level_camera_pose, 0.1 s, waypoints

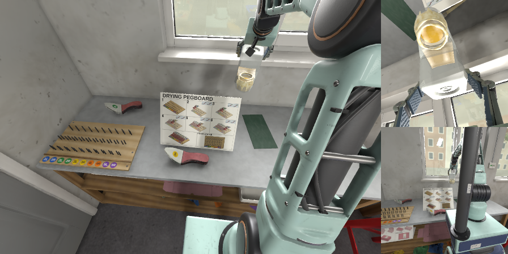R 269 304 687, 19 76 62, -96 1 29, 93. Base. Head 6 49. Camera 761, 0 75 66, 100 0 0
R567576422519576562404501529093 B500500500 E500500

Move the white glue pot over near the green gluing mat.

R574578421521576562405500532084 E499500
